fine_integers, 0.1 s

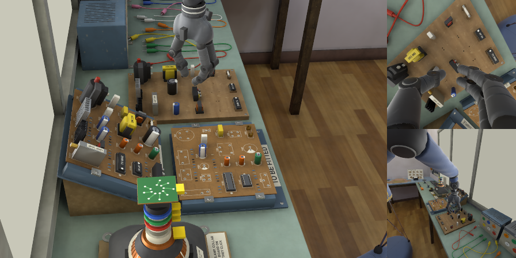R 791 -180 851, 0 0 -100, -90 44 0, 24, tips 0 -24 177, 15 23 178, -15 22 178. Base. Camera 624 946 1591, 11 -76 -64, -99 -16 3
79118,-17965,85114,16642,-26616,-60,2446,0,-2429,17713,1517,2290,17805,-1517,2243,17786,0,0,0

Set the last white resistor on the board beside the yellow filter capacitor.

80028,-23219,84756,17786,-25862,-83,2486,0,-2508,17709,1517,2252,17794,-1517,2201,17807,2,2,-3
